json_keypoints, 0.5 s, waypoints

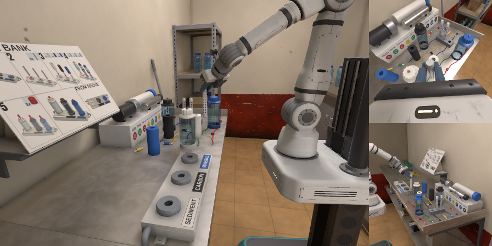R 429 -134 265, 44 -62 -64, -81 -58 1, 18. Base. Camera 431 832 413, 9 -95 -30, -100 -9 -3
{"arm": {"points": [376.5, -58.9, 342.5, 445.0, -122.6, 264.9, 413.9, -145.0, 265.3]}, "base": [0.0, 0.0, 0.000]}

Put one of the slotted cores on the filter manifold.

{"arm": {"points": [384.6, 108.6, 316.1, 471.6, 79.1, 238.2, 463.2, 60.9, 238.3]}, "base": [-0.1, 0.0, 0.000]}
